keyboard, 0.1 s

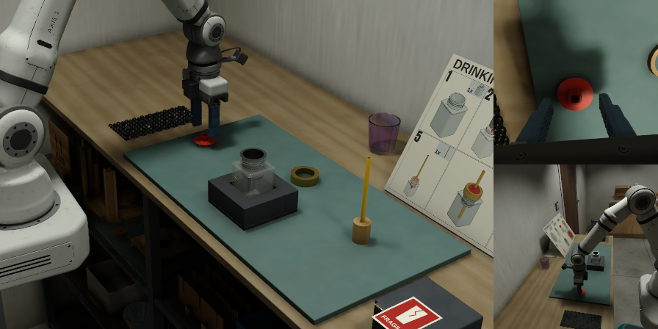R -77 798 1604, 0 100 -1, 58 0 -82, 55. Camera 853, 1 49 87, 100 -2 0

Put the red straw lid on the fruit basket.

> f6 x26
